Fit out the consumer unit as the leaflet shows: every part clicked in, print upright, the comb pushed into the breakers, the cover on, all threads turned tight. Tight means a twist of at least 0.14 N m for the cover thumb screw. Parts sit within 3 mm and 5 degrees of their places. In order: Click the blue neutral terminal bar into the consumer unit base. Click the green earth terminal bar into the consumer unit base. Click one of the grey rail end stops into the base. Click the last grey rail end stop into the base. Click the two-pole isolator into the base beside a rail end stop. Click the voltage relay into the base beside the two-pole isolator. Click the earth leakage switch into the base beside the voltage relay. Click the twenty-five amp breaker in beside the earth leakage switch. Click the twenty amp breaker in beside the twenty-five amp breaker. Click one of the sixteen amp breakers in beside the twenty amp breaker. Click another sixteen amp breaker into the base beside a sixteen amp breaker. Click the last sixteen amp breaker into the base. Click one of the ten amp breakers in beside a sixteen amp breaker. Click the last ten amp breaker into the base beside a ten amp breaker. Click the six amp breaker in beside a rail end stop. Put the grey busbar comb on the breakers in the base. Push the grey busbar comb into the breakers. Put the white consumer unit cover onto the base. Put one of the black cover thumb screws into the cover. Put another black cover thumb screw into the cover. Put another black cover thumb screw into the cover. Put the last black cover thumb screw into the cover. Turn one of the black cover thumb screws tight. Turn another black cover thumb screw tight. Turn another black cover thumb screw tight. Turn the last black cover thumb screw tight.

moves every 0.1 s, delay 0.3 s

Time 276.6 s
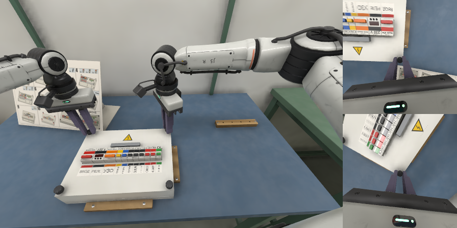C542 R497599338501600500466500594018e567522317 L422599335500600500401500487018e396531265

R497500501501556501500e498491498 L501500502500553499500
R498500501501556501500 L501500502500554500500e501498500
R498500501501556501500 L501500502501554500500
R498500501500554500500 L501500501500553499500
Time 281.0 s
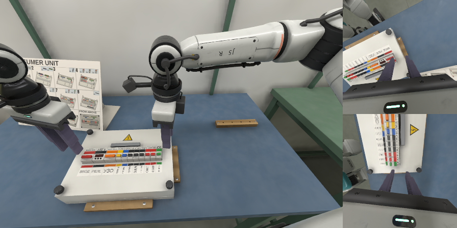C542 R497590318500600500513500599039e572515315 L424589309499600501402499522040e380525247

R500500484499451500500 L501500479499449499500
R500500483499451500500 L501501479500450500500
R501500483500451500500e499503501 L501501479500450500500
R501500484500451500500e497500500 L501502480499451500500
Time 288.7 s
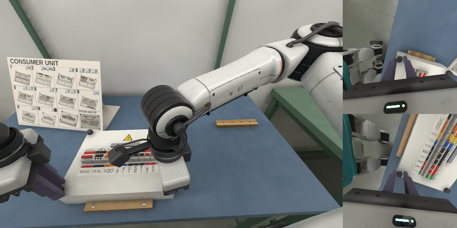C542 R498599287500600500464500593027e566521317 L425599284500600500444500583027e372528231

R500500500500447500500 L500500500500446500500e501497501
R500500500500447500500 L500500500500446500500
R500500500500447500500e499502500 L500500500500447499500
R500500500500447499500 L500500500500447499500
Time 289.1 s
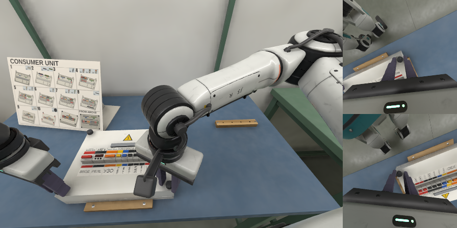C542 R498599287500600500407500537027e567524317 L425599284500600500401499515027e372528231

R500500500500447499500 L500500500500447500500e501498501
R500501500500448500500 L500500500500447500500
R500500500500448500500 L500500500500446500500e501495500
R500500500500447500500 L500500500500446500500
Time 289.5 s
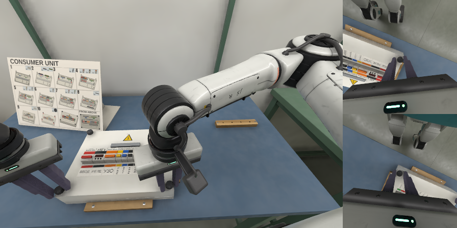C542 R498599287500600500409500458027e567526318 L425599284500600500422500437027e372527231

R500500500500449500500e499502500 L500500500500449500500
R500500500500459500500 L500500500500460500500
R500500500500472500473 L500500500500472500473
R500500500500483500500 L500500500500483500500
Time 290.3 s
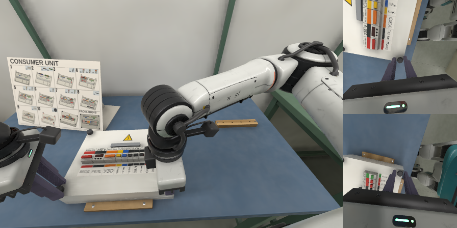C542 R498599287500600500516499401027e567529318 L425599284500600500540500408027e372525231

R500500500500525500500 L500500501501526500500
R500500500500539500500e501495499 L500500501500540500500e500499501
R500500500500551500500 L500500501500551500500
R500500500500555500500 L500500501500555500500
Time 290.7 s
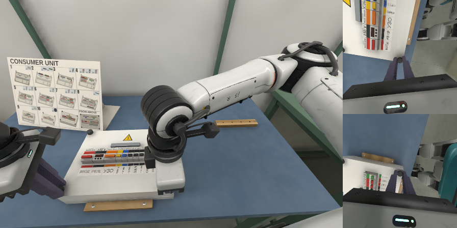C542 R498599287500600500507500400018e566529318 L425599284500600500532500405018e372526231

R500500499500556500500 L500500501500556500500
R500500499500556500500e500493499 L500500501500557500500e500501501
R500500499500556500500 L500500502500557500500
R499500499500556500500 L500500502500556500500
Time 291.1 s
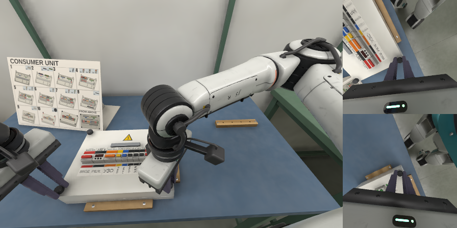C542 R498599287500600500440500420018e567527318 L425599283500600500462500407018e372526231

R499500498500556500500 L500500502500556500500e501500502
R499500498500556501500 L501500502500557500500
R498500498500556501500e500493499 L501500502500557499500
R498500499500556501500 L501500502501557499500
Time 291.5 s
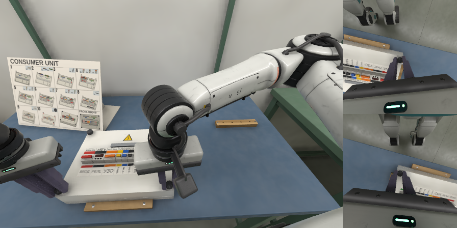C542 R499599287500600500401500484018e567525318 L425599283500600500409500459018e372528231

R498500499500556501500 L501500502501557499500e500499499
R497500499500556501500 L502500502500556499500
R497500499500556501500e499493499 L502500502500556499500
R497500500500556501500 L502500502500557499500
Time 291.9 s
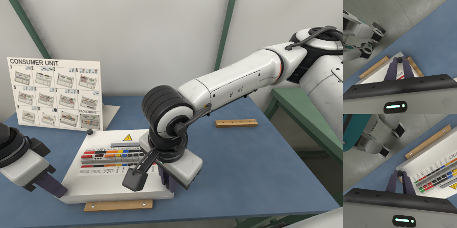C542 R499599287501600500424500565018e566522317 L425599283499600499410500543018e372528231

R497500500500556501500 L502500501500557499500
R497500500500556501500e499492498 L502500501500557499500
R497500501501556501500 L502500501500557499500
R497500501501556501500 L502500501500557499500e500501500
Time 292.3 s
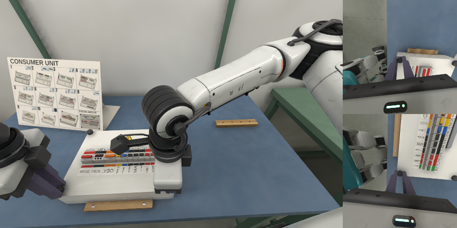C542 R499599287501600500511500599018e566520317 L424599283499600500485500599018e372528231

R497500501501556501500 L502500501499557499500
R498500501501556501500 L502500500499557499500e500499500
R498500502501557500500 L502500500500556499500
R498500502501557500500e497488497 L501500500500556499500
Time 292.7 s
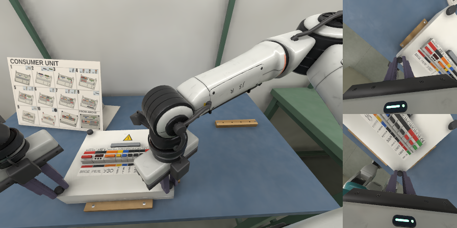C542 R499599286501600499583500556018e566517316 L425599284499600500566500575018e371530231

R499500502501555500500 L501500500500555499500
R499500502501547500500 L501500500500548500500
R499500501501536500500 L501500500500537500500
R500500501501520500500 L500500500500520500500
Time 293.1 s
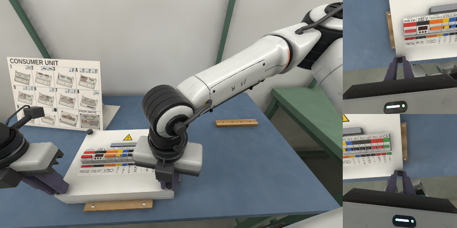C542 R499599286500600499598500482018e566513315 L425599284499600500600501509018e371530231

R500500501500507500500 L500500500500507500500
hold
hold
R499500501500498500510 L500500500500498500510
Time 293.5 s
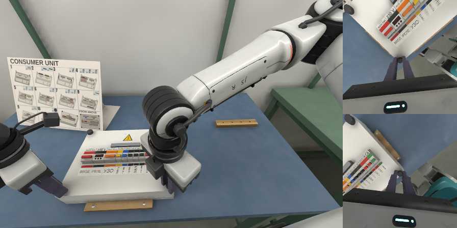C542 R498599286500600500567500426018e565511314 L425599284500600500584500446018e371531231

R499500501500497500509 L500500500500496500509
R499500501500492500500 L501500500500492500500
R500500501500485500500 L501500500500485500500e501495501
R500500500500469500500 L500500500500470500500
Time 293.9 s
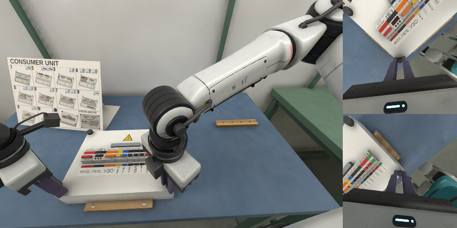C542 R498599286500600500567500426018e565511314 L425599284500600500584501445018e371531231

R500500499500454500500 L500500501500454500500
R500500500501448500500e500505502 L499500501500448500500
R500500500501446500500 L499500500500447500500
R500500500500446500500 L500500500500446500500
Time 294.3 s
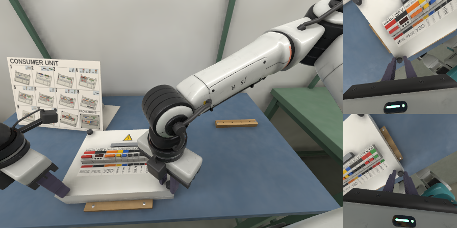C542 R498599287500600500585500447027e565512315 L425599284500600500595500470027e371530231

R500500500500447500500 L500500500500446500500e501497501
R500500500500447500500 L500500500500447500500
R500500500500447500500 L500500500500447500500
R500500500500447500500e501505501 L500500500500447500500e501498500
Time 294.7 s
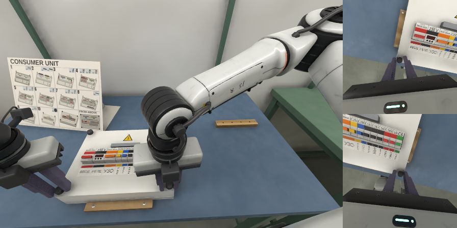C542 R498599287500600500597500526027e566516316 L425599284500600500587500549027e372530231

R500500500500446500500 L500500500500447500500
R500500500500446500500 L501500499500447500500
R500500500500447500500 L500500500500446500500e500496499
R500500500500447500500 L500500500500446500500
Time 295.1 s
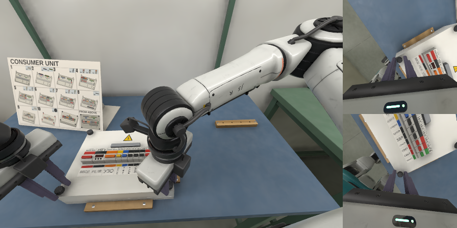C542 R498599287500600500556500583027e566519316 L425599284500600500533500594027e372529231

R500500500500447500500e501504501 L500500500500447500500
R500500500500447500500 L500500500500447500500
R500500500500446500500 L500500500500447500500
R500500500500446500500e501505501 L500500500500447500500
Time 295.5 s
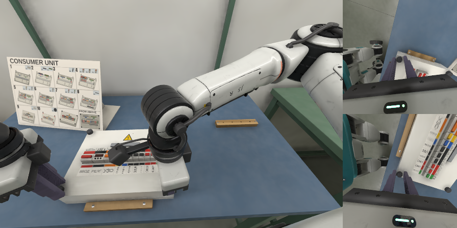C542 R498599287500600500467500594027e566522317 L425599284500600500444500583027e372528231

R500501500500447500500 L500500500500446500500
R500500500500447500500 L500500500500446500500e501496501
R500500500500446500500 L500500500500447500500
R500500500501446500500 L500500500500447499500
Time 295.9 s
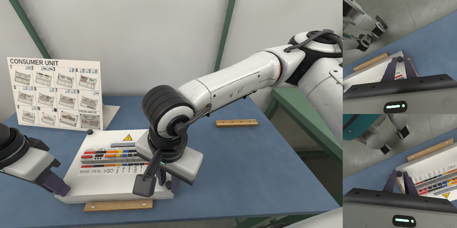C542 R498599287500600500408500539027e567524317 L425599284500600500401500515027e372528231

R500500500501447500500e498501500 L500500500500447499500e500498499
R500500500500447499500 L500500500500446500500
R500500500500447499500 L500500500500446500500
R500500500500447500500 L500500500500447500500e500497499
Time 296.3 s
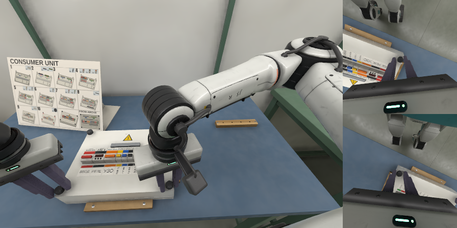C542 R498599287499600500405499468027e567527318 L425599284499600500416500446027e372527231

R500500500500448500500 L500500500500449500500
R500500500500459500500e499501500 L500500500500459500500
R500500500500472500473 L500500500500472500473
R500500500500483500500 L500500500500483500500
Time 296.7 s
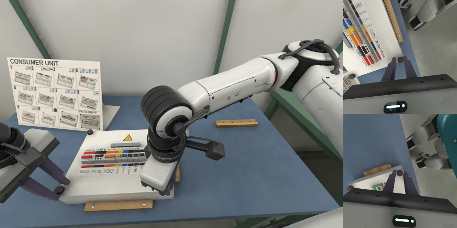C542 R498599287500600500469500405027e567528318 L425599284500600500494500400027e372526231

R500500500500492500500 L500500500500492500500
R500500500500499500500 L500500500500499500500
R500500500500505500500 L500500500500505500500
R500500500500515500500 L500500501501515500500
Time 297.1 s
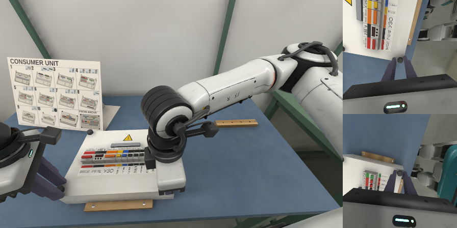C542 R498599287500600500516500401019e566529318 L425599284500600500540500408027e372525231

R500500500500525500500 L500500501501525500500
R500500500500539500500 L500500501500539500500e500499500
R500500500500551500500e500494499 L500500501500551500500
R500500499500555500500 L500500501500556500500
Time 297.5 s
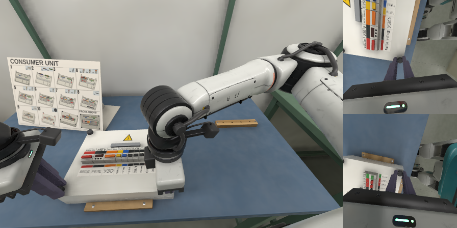C542 R498599287500600500507500400018e566529318 L425599284500600500532500405018e372526231

R500500499500556500500 L500500502500556500500
R500500499500556500500 L500500502500556500500e499502500
R499500498500556500500 L500500502500557500500
R499500498500556500500e497492499 L500500502500557500500
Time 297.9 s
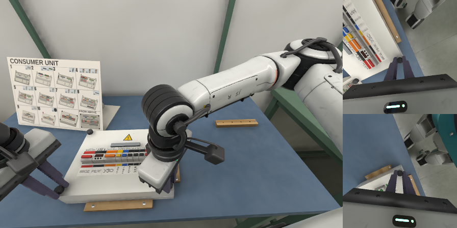C542 R498599287500600500448500414018e567527318 L425599283500600500472500404018e372526231

R499500498499556500500 L500500503500556499500
R498500498499556501500 L501500503501556499500e500500500
R498500498499556501500 L501500503501557499500
R497500498500556501500 L501500503501557499500
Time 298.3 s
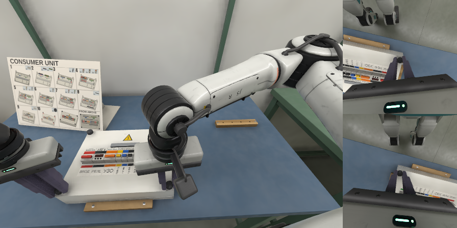C542 R499599287500600501400500495018e567525318 L425599283500600499405499470018e372527231

R497500499500556501500e498493499 L502500503501556499500e500501499
R497500499500555501500 L502500503501557499500
R496500499500556502500 L502500502500557499500
R496500500500556502500 L502500502500556499500e499501499
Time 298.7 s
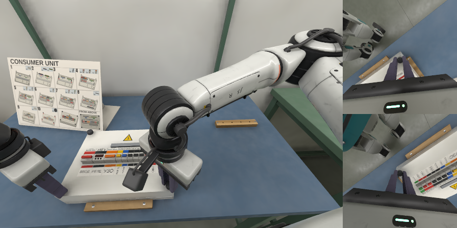C542 R499599287501600500432500573018e566523317 L424599283499600499415500553018e372528231

R496500500500556502500e500492498 L503500502500557498500
R496500501501556501500 L503500502500557498500
R496500501501556501500 L503500501500557499500
R496500501501556501500 L503500501500557499500e499501499
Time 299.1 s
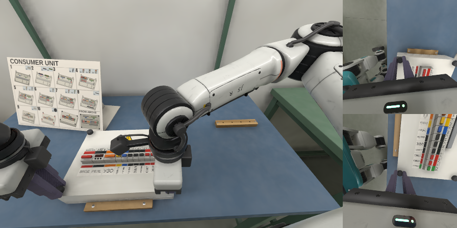C542 R499599287501600500511500599018e566520317 L424599283499600500485500599018e372529231

R497500502501556501500 L502500501500556499500
R497500502501557501500e499490497 L502500500499556499500
R497500502501557501500 L502500500499557499500
R498500502502556501500 L502500500499557499500e500501501
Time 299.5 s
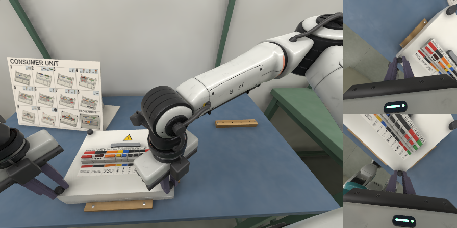C542 R499599286501600499576500564018e566517316 L424599284499600500558500582018e371529231

R498500502502554500500 L501500500500555500500
R499500502501547500500 L501500500500547500500
R499500502500537500500 L501500500500537500500
R499500502500521500500 L501500500500521500500
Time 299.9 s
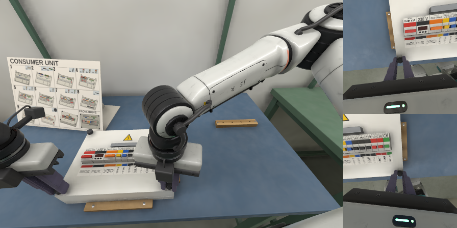C542 R499599286500600499596500472018e566513315 L425599284500600500600500497018e372530231

Le501497501
hold
hold
R499500501501499500510 L500500500500499500510
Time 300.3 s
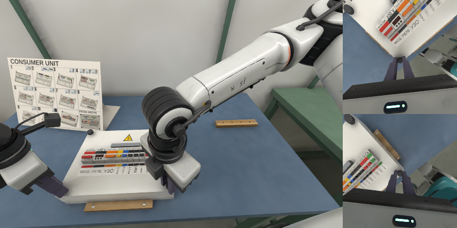C542 R498599286500600499567499426018e565512315 L425599284500600500584501445018e371532231

R499500501501497500509 L500500500500497500509
R499500501500491500500 L500500500500492500500
R499500501500484500500 L501500500500485500500
R499500501500468501500 L500500500500470500500
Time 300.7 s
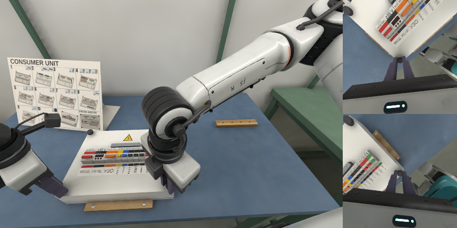C542 R498599286500600500567500425018e565512314 L425599284500600500583501445018e371531231

R500500500500453500500 L500500500500456500500e500498500
R500500500500447500500 L500500500500449500500
R500500500500446500500e501505501 L500500500500448500500
R500501500500445500500 L499500501500448500500e499497498
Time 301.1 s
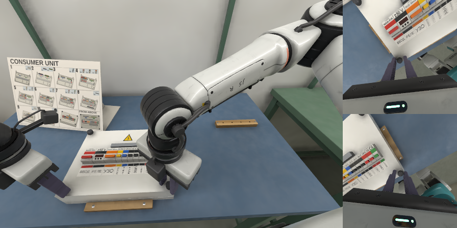C542 R498599286500600500585500447027e565513315 L425599284500600500595500469027e372531231

R500500500500445500500 L499500500500448500500
R500500500500446500500 L500500500500448500500
R500500500500446500500 L501500500500448500500
R500500500500446500500e501504501 L500500500500448500500e499497500
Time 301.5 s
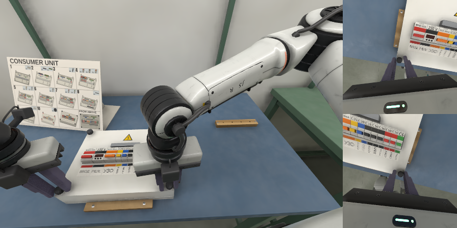C542 R498599287500600500599500517027e565516316 L425599284500600500593500537027e372529231

R500500500500446500500 L500500500500448500500
R500500500500445500500 L500500500500448500500
R500500500500445500500 L500500500500448500500e501497501
R500500500500446500500 L500500500500448500500
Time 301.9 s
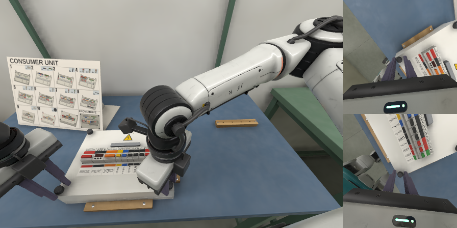C542 R498599286500600500544500590027e566519316 L425599284500600500528500596027e372529231

R500500500500446500500 L500500500500448500500
R500500500500446500500e502505501 L500500500500448500500
R500500500500446500500 L500500500500448500500e500496499
R501500500500446500500 L500500500500448500500
